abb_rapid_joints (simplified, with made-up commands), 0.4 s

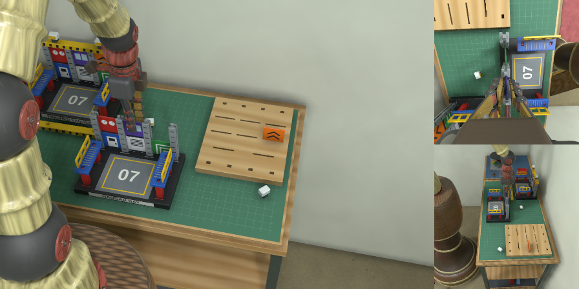R joints 0 10 38 99 0 32 92, 541 4 150, 0 0 -100, -100 4 0, 15. Torso joints 292. Base. Camera -283 -338 1094, 64 10 -76, 16 -99 1
MoveAbsJ [-0.4,10.0,38.3,99.1,-0.1,31.8,92.4], v10, fine, tool0;
g_MoveTo 15.0;
Set_torso [292.2];
Set_base [0.0,0.0,0.0];

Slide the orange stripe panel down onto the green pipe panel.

MoveAbsJ [-0.2,7.0,36.2,100.0,-0.1,36.0,92.3], v100, fine, tool0;
Set_base [0.1,0.0,0.0];
